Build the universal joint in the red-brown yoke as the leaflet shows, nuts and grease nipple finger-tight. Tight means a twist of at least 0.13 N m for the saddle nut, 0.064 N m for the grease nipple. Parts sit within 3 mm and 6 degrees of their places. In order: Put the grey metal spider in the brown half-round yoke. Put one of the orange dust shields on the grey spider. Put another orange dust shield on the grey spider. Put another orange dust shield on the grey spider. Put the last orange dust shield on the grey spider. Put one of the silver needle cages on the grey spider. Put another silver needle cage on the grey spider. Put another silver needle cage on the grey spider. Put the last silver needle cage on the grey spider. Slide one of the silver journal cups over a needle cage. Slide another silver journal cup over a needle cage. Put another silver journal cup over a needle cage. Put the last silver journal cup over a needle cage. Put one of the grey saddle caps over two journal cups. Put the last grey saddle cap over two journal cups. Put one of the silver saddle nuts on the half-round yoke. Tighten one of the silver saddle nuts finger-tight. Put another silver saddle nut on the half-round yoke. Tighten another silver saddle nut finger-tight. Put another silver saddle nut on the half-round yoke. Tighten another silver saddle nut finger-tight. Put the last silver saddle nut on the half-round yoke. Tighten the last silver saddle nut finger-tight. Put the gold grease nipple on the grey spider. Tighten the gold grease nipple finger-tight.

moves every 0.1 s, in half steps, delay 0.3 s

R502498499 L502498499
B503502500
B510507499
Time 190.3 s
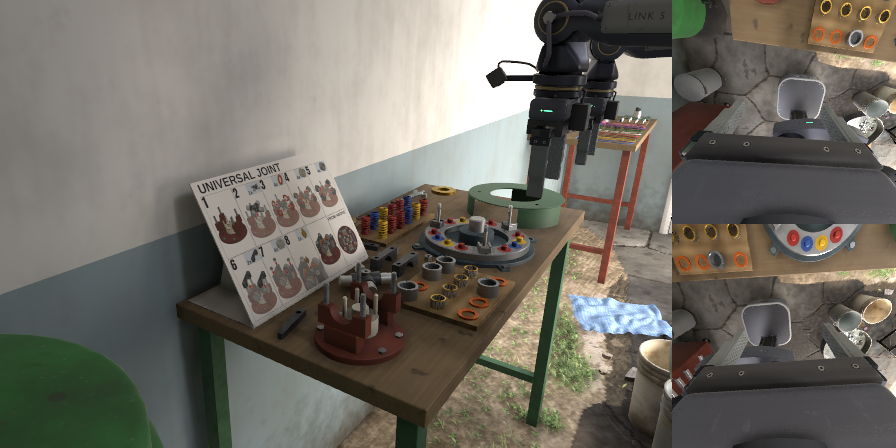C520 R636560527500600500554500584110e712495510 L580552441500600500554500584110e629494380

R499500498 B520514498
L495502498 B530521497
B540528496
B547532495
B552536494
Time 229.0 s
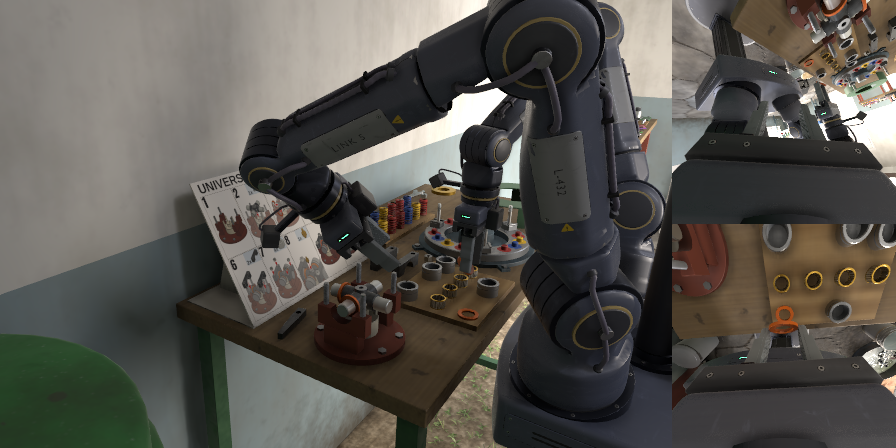C520 R565603478494600504557500582040e622498513 L522573425565567536483467593044e546499372

R412522419530500549500
R411530429531500546500e405534362
R418536453527500541500e417546379
R431536478522500533500
R453526498514500521500
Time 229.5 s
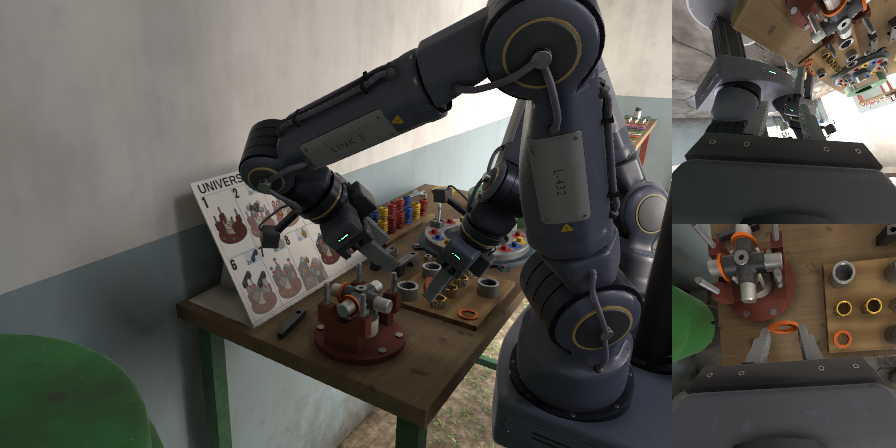C520 R543606456457585530557500582040e599498488 L522573425565567536483467593044e546499372

R475512507
R491504510
hold
hold
hold
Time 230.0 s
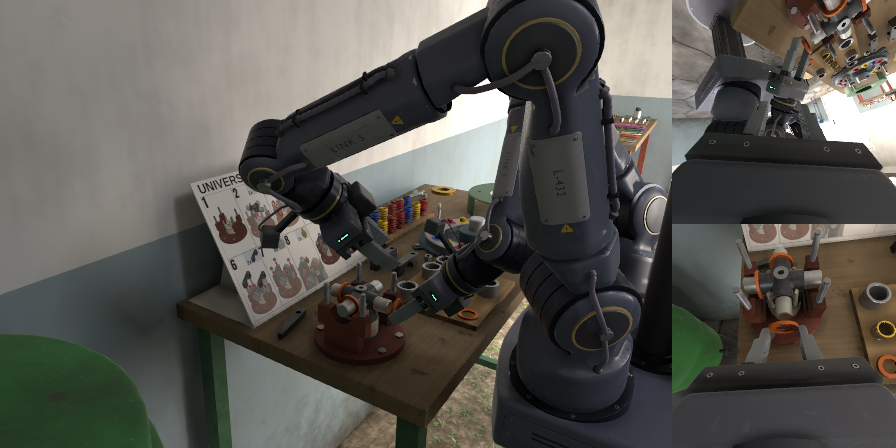C520 R530613452442571540557500582040e585507468 L522573425565567536483467593044e546499372

hold
hold
hold
R503498503
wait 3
R501500502
R499500503
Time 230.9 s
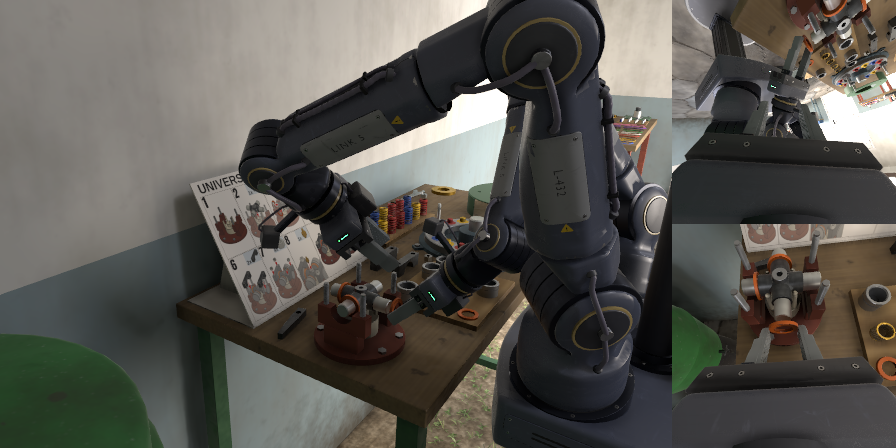C520 R530613452442571540557500582040e585507468 L522573425565567536483467593044e546499372

R496498506
R494498508
R494498508
R496498506
hold
hold
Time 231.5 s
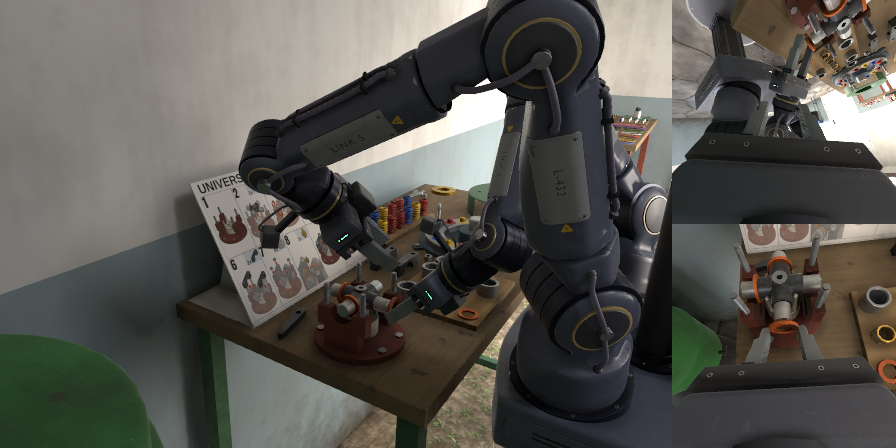C520 R529613453442571540557500582040e584507469 L522573425565567536483467593044e546499372

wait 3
R500500500
R497500503
R494498506
R489498510
R485498512
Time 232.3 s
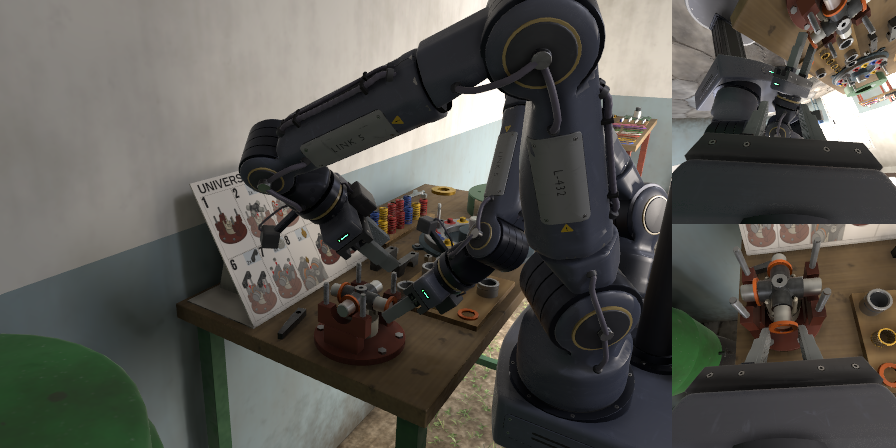C520 R528613454442571540557500582040e584507470 L522573425565567536483467593044e546499372

R484500514
R485498512
R489498510
R492498507
hold
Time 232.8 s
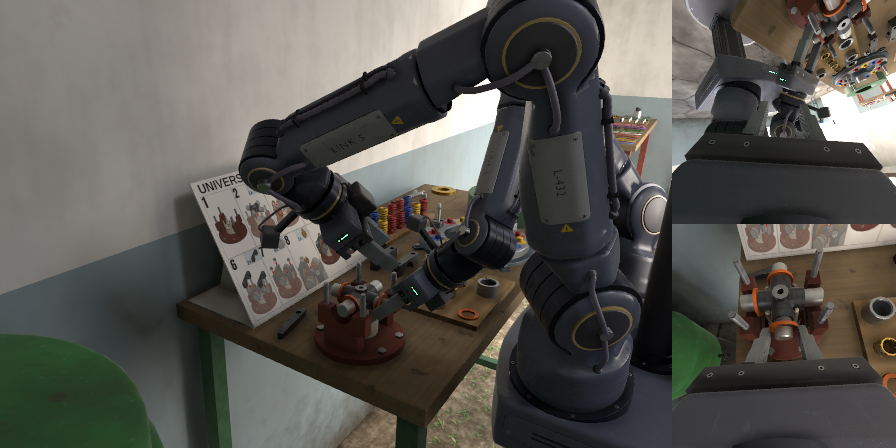C520 R524613457442571540557500582040e583508471 L521573425565567536483467593044e546499372

R499498503
hold
hold
R499500503503500501510
R499500503503500501508
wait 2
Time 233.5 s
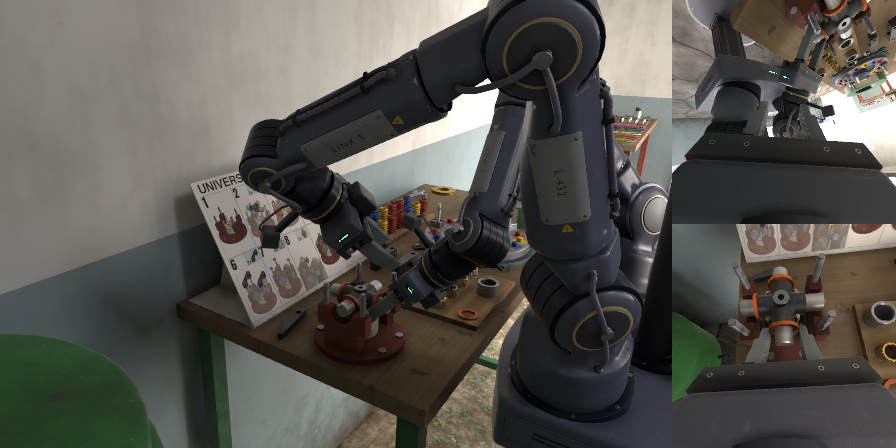C520 R522613458442571540557500582040e583508472 L522573425565567536483467593044e546499372

R506496500
R509492497
R515482495
R520470491499500498500
R534458494499494492500
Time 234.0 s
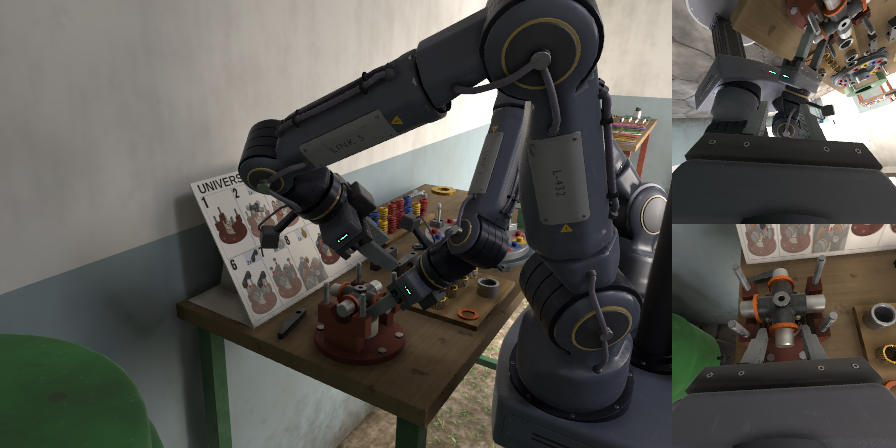C520 R522613458442570541557499582048e582508472 L521573425565567536483467593044e546499372

R553454507499486479500
R578464528498476465500
R600488548495466451500
R613510562493458443500
R614528566491454444500
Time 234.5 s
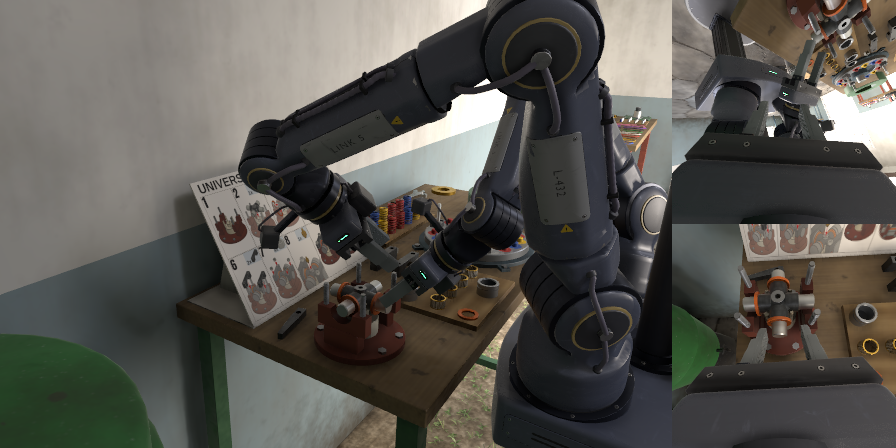C520 R529605457445574538553496585048e590502477 L521573425565567536483467593044e546499372

R614544566487450445500
R607556564482450449500
R591564555480454456500e512530587
R572570540483462464500e484540574
R547560526487472475500e469538551
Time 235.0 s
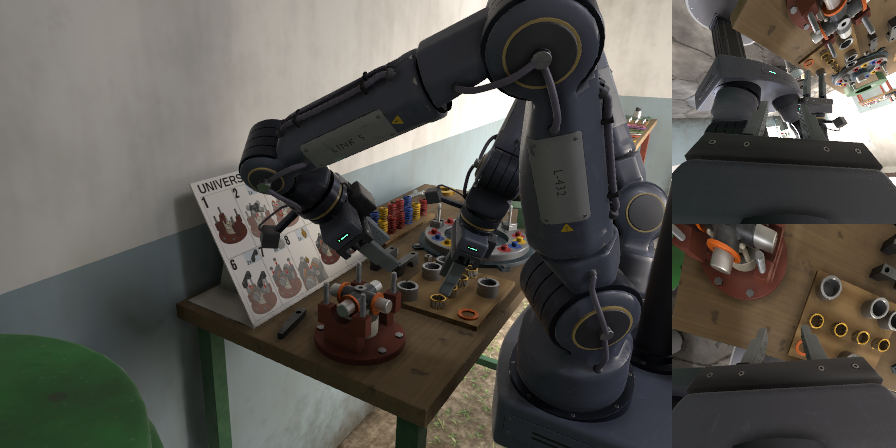C520 R556608471474595517514486598048e608497503 L522573425565567536483467593044e546499372

R526542512493486487500e471526527
R510520505499494496500e482512509
hold
hold
hold
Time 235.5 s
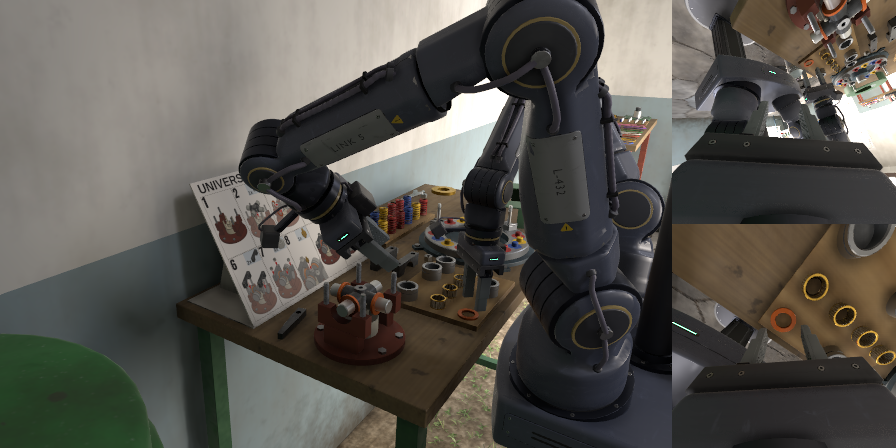C520 R571623481499600500483500599048e606505519 L522573425565567536483467593044e546498372

R502500499
hold
R502506499
R502510499
R502518499
R502520499499502498500
R502518499
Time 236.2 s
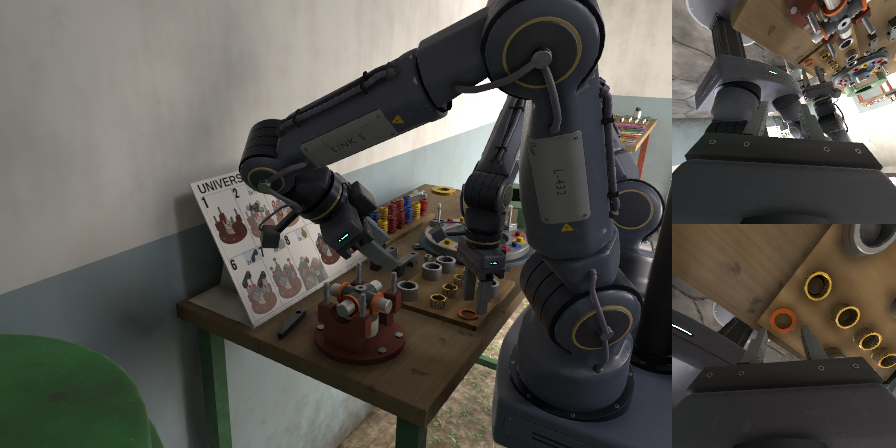C520 R571625481499600500482500598048e605506518 L522573425565567536483467593044e546499372

R502510499500500500500
hold
hold
hold
R501500502500500500460
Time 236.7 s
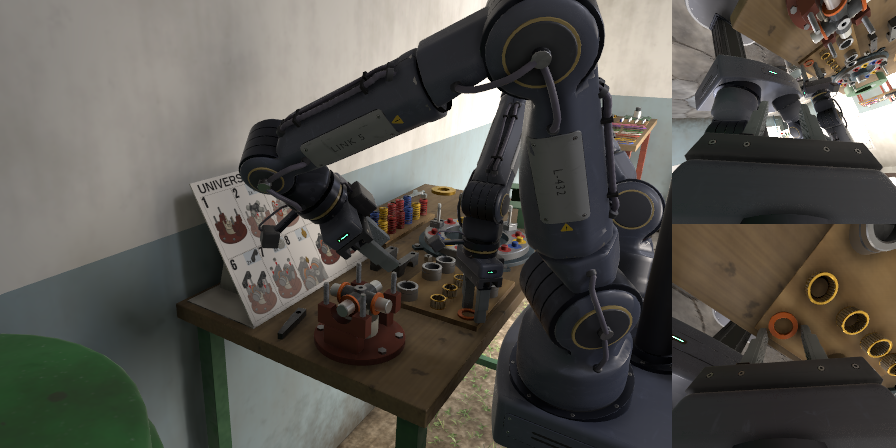C520 R571629480500600500483500598048e600508518 L522573425565567536483467593044e546499372

R501500502500500500460
R502500499500500500460
R502500499
hold
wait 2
R502500499500500500460
